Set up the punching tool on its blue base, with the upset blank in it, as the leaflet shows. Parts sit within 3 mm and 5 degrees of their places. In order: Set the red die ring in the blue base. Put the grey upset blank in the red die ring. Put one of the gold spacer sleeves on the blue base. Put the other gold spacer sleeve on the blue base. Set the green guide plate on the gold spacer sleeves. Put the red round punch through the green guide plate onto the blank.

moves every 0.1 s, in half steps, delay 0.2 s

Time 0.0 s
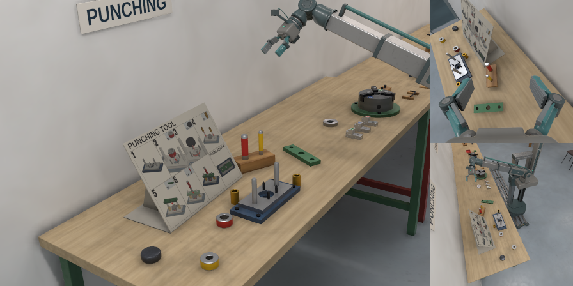C522 R543608721432564463459509591096e601582729

hold
B504500500
B514500500
B528500500
B541500500
B552500501
B559500501
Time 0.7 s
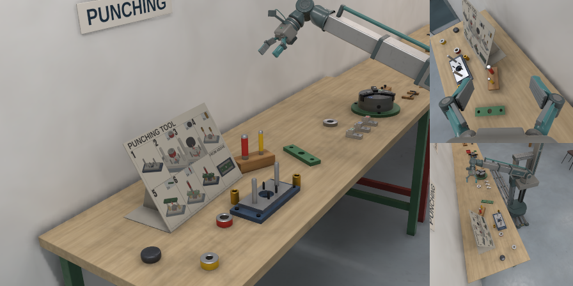C522 R537608713432563463459510591096e595582720

B562500501
B562500500
B560499500
B554499500
B544500501
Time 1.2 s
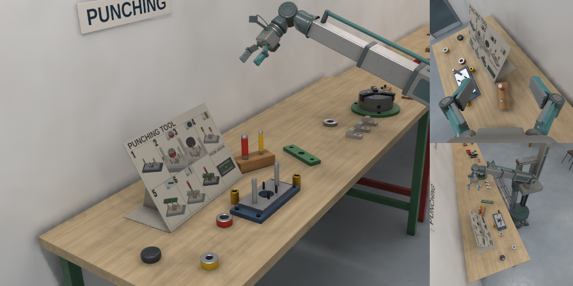C522 R518608686432564463459509591096e575582694

B532500501
B518500500
hold
hold
hold
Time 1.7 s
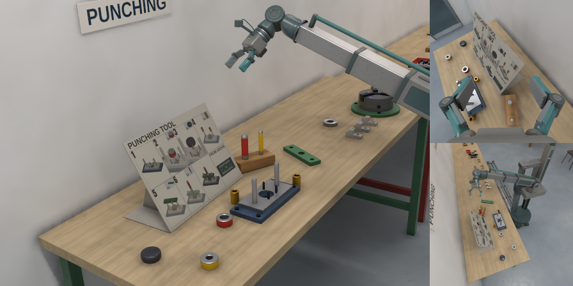C522 R508608673433564463459509591096e566582681

hold
hold
hold
R498514484500500500474
R495530462
